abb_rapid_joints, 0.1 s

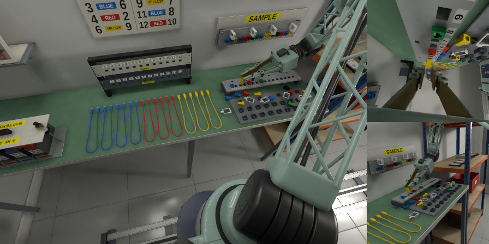R joints 44 61 86 41 89 23, 668 -303 951, -1 90 -43, -100 -1 0, 20. Torso joints 163. Base. Camera 49 195 1579, 53 -12 -84, -22 -98 0
MoveAbsJ [43.5,61.0,86.1,40.6,89.0,23.0], vmax, fine, tool0;
g_MoveTo 20.4;
Set_torso [162.9];
Set_base [0.0,0.0,0.0];

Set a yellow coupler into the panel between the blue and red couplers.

MoveAbsJ [44.1,62.6,85.3,41.6,91.0,22.3], vmax, fine, tool0;
g_MoveTo 12.7;
Set_base [0.0,-0.1,0.0];
